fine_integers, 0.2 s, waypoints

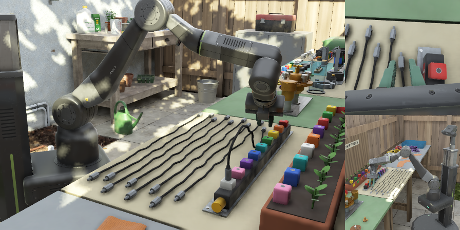R 603 -332 38, 43 48 -77, 75 -67 0, 24. Base. Camera -136 -1300 405, 38 88 -28, 92 -39 1
60284,-33222,3801,-24805,-11086,-8985,2391,0,0,0

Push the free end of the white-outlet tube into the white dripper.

60554,-32826,2628,-24806,-11083,-8985,2391,-3,7,-2
